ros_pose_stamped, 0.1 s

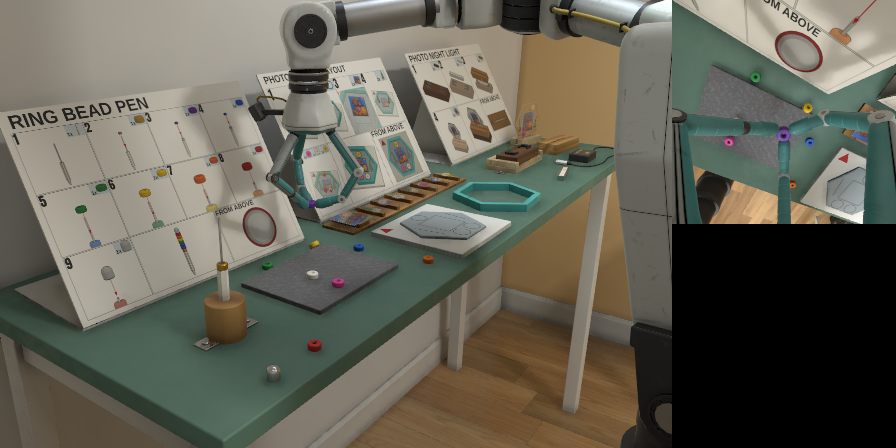R 586 -7 69, 0 0 -100, 10 -99 0, 14, tips 0 -13 167, 11 7 167, -11 7 167. Camera -145 643 410, 68 -65 -34, -70 -72 0
pose: {position: {x: 0.5863, y: -0.0070, z: 0.0694}, orientation: {x: 0.999, y: 0.050, z: 0.000, w: 0.001}}
gripper: {position: 0.0137}
thumb: {thumb_x: 0.0000, thumb_y: -0.0133, thumb_z: 0.1667}
index: {index_x: 0.0114, index_y: 0.0067, index_z: 0.1670}
middle: {middle_x: -0.0113, middle_y: 0.0068, middle_z: 0.1669}

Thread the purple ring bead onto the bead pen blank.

pose: {position: {x: 0.5623, y: 0.0472, z: 0.1133}, orientation: {x: 1.000, y: 0.002, z: 0.000, w: 0.000}}
gripper: {position: 0.0000}
thumb: {thumb_x: 0.0000, thumb_y: -0.0112, thumb_z: 0.1658}
index: {index_x: 0.0089, index_y: 0.0052, index_z: 0.1656}
middle: {middle_x: -0.0088, middle_y: 0.0053, middle_z: 0.1655}
